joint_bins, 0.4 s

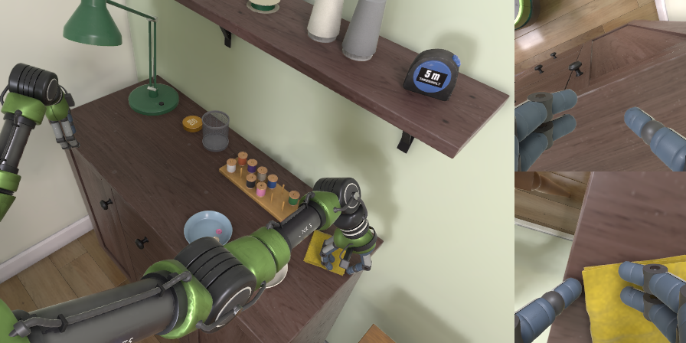R joints -8 46 38 -37 -72 -104, 741 -193 18, -2 2 -100, -49 87 3, 31, tips 0 -24 145, 12 23 146, -12 24 146. L joints 39 -5 127 -16 -82 -152, 375 487 103, 10 1 -100, 37 93 5, 39, tips 0 29 145, 12 -27 147, -12 -27 147. Torso joints 606. Camera 228 -405 823, 48 51 -72, 78 -62 8

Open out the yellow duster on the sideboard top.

126 125 135 128 124 128 36 128 132 128 128 124 128 128 124 128 128 128 128 128 128 128 80 128 128 128 128 128 128 128 128 128 128
